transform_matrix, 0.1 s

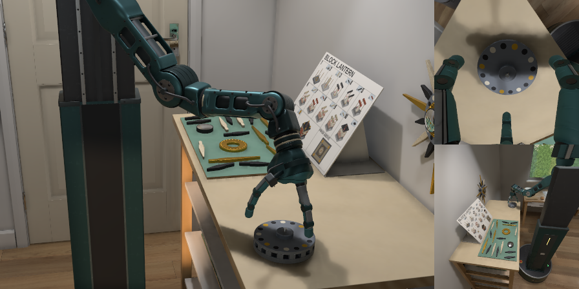R 486 393 90, 0 0 -100, -96 -26 0, 148, tips 0 -84 153, 73 42 153, -73 42 153. Base. Camera 1592 -14 742, -90 20 -39, 20 98 2
matrix: 0.264 -0.964 0.003 0.486 -0.964 -0.264 0.000 0.393 0.001 -0.003 -1.000 0.090; gripper: 0.148; thumb: 0.000 -0.084 0.153; index: 0.073 0.042 0.153; middle: -0.073 0.042 0.153
base: 0.000 0.000 0.000

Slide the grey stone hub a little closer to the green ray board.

matrix: 0.262 -0.965 0.002 0.485 -0.965 -0.262 0.000 0.392 0.000 -0.002 -1.000 0.069
